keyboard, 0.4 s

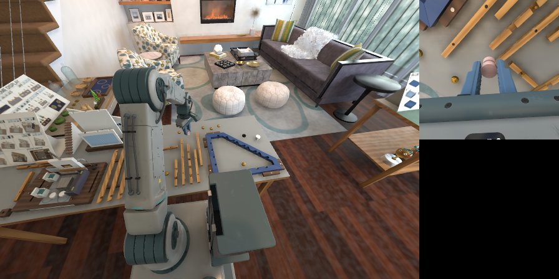R -135 603 596, 0 100 1, -50 1 -87, 22. Base. Head -97 49. Camera 741, 0 75 66, 100 0 0

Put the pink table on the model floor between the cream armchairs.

> d2 r14 s21 x22
